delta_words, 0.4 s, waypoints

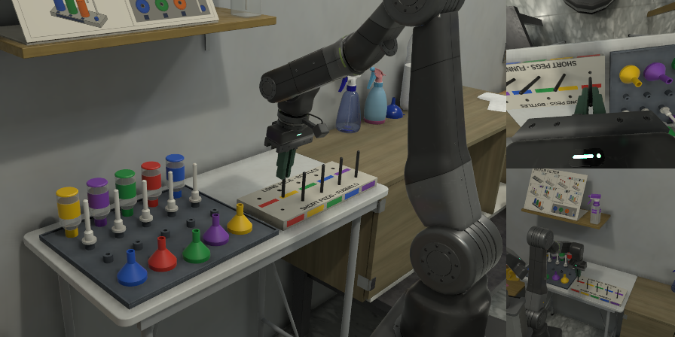R 82 520 1209, -10 99 10, -72 0 -70, 7. Base. Camera 641, 1 39 92, 100 -2 0

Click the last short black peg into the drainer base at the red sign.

R down 20 close 7 B500500500
